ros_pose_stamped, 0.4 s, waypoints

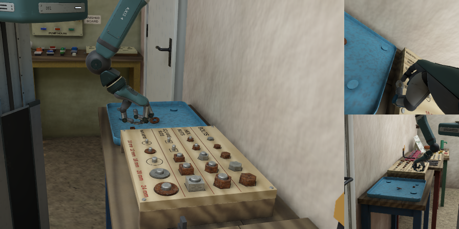R 348 132 85, 0 5 -100, 95 31 1, 10, tips 17 28 107, 18 63 108, 6 44 68. Base. Camera 817 -826 486, -32 89 -32, 93 36 5
pose: {position: {x: 0.3478, y: 0.1316, z: 0.0851}, orientation: {x: -0.588, y: -0.809, z: -0.019, w: 0.014}}
gripper: {position: 0.0099}
thumb: {thumb_x: 0.0173, thumb_y: 0.0285, thumb_z: 0.1067}
index: {index_x: 0.0178, index_y: 0.0630, index_z: 0.1079}
middle: {middle_x: 0.0061, middle_y: 0.0438, middle_z: 0.0676}
base: {forward: 0.0000, left: 0.0000, turn_left: 0.000}

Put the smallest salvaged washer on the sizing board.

pose: {position: {x: 0.4068, y: 0.0561, z: 0.1015}, orientation: {x: -0.680, y: -0.733, z: -0.019, w: 0.004}}
gripper: {position: 0.0000}
thumb: {thumb_x: 0.0173, thumb_y: 0.0315, thumb_z: 0.1054}
index: {index_x: 0.0187, index_y: 0.0588, index_z: 0.1062}
middle: {middle_x: 0.0061, middle_y: 0.0443, middle_z: 0.0646}
base: {forward: 0.0002, left: 0.0000, turn_left: 0.000}
